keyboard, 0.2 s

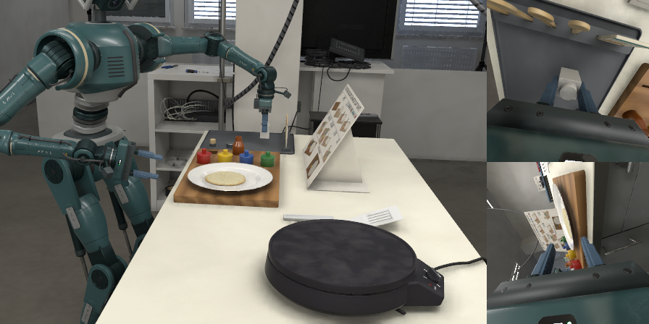R -246 511 1529, 96 24 13, -23 97 -3, 50. L 97 513 2054, 0 100 0, -7 0 -100, 35. Base. Camera 1432, 1 30 95, 100 -3 0

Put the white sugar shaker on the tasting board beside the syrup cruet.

L> a29 r4 s29 x35
